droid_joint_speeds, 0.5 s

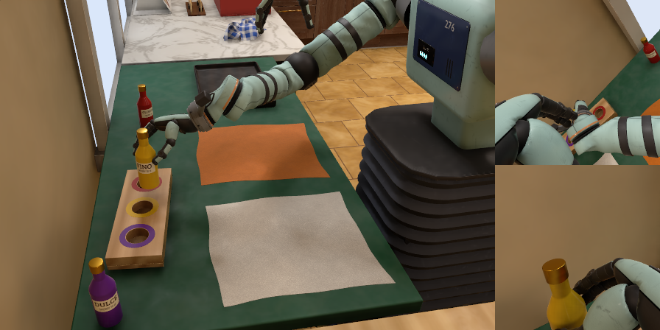R joints 60 9 -39 69 11 -70 142, 690 26 136, 57 59 -57, 72 -70 0, 34, tips 12 16 104, 18 63 106, 3 63 105. L joints 144 36 -97 109 121 -85 126, 402 -57 353, 0 0 -100, -100 0 0, 81, tips 13 10 103, 18 -89 104, 3 -89 105. Torso joints 245. Base. Camera 621 792 604, -14 -82 -55, -99 17 0

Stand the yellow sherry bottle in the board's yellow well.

[0.04, -0.07, -0.01, -0.07, -0.01, 0.04, -0.02, 0.75, 0.000, 0.000, 0.000, 0.000, 0.000, 0.000, 0.000, 0.000, 0.000, 0.00, 0.00, 0.00, 0.00, 0.00, 0.00, 0.00, 0.00, 0.000, 0.000, 0.000, 0.000, 0.000, 0.000, 0.000, 0.000, 0.000, 0.000, 0.000, 0.000, 0.000]
